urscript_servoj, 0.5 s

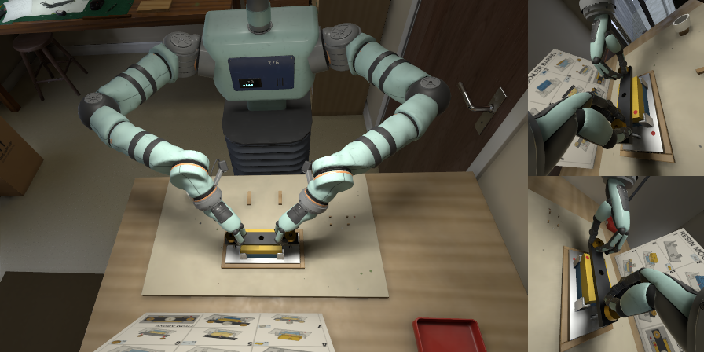R joints 94 54 -79 96 96 -57 41, 567 -62 977, 0 1 -100, 74 68 1, 0, tips 21 41 101, 20 51 105, 6 54 106. L joints 95 55 -82 93 109 -52 17, 566 70 974, 0 -1 -100, -57 82 0, 14, tips 18 -28 103, 21 -52 105, 4 -57 105. Torso joints 224. Base. Camera 907 63 1683, -59 -7 -81, -2 100 -7
servoj([1.6366, 0.9383, -1.3772, 1.6821, 1.6682, -0.9957, 0.7153]) # right
rq_move(255) # right
set_thumb([0.021, 0.041, 0.101]) # right
set_index([0.020, 0.051, 0.105]) # right
set_middle([0.006, 0.054, 0.106]) # right
servoj([1.6573, 0.9551, -1.4273, 1.6166, 1.9041, -0.9123, 0.2902]) # left
rq_move(211) # left
set_thumb([0.018, -0.028, 0.103]) # left
set_index([0.021, -0.052, 0.105]) # left
set_middle([0.004, -0.057, 0.105]) # left
set_torso([0.224])
set_base([0.000, 0.000, 0.0000])

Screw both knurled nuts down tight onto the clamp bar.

servoj([1.6313, 0.9417, -1.3768, 1.6738, 1.6739, -0.9951, 0.6998]) # right
rq_move(129) # right
set_thumb([0.011, 0.010, 0.105]) # right
set_index([0.020, 0.064, 0.106]) # right
set_middle([0.006, 0.064, 0.105]) # right
servoj([1.6547, 0.9514, -1.4205, 1.5997, 1.9194, -0.9187, 0.2643]) # left
rq_move(255) # left
set_thumb([0.005, -0.055, 0.089]) # left
set_index([0.018, -0.039, 0.100]) # left
set_middle([0.005, -0.039, 0.097]) # left
set_base([0.000, 0.000, 0.0001])
